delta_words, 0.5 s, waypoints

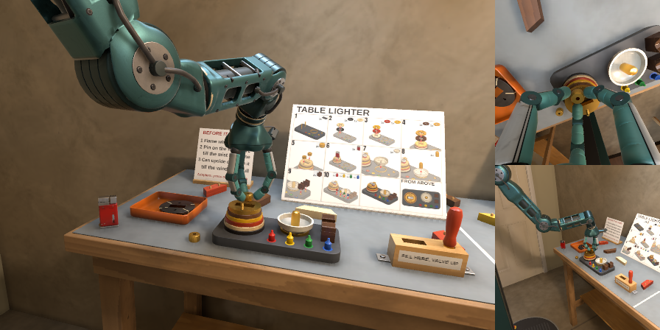R 9 210 621, 3 100 -6, 36 -7 -93, 25, tips 0 -21 152, 17 10 152, -18 10 152. Base. Camera 300, 1 24 97, 100 -4 0

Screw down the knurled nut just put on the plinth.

R right 1 up 2 away 1 ccw 67 open 4t500499500i502501500m499501500 B500500500
